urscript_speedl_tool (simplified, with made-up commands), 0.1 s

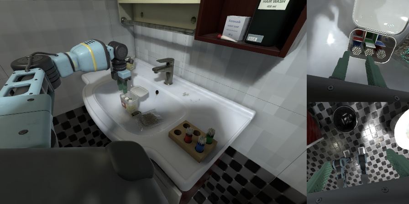R 297 253 -77, 0 100 0, 51 0 -86, 110. L -165 382 637, -2 100 3, 70 4 -71, 33. Base. Head 59 36. Camera 1211, 0 59 81, 100 0 0

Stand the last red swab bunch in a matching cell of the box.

right: speedl(in_tool([0.000, 0.000, 0.000, 0.00, 0.00, 0.00]), a=5)
right: rq_move(0)
left: speedl(in_tool([-0.021, 0.198, -0.106, -0.03, -0.02, 0.04]), a=5)
left: rq_move(179)
set_base([0.000, 0.000, 0.00])
set_head([0.00, 0.00])
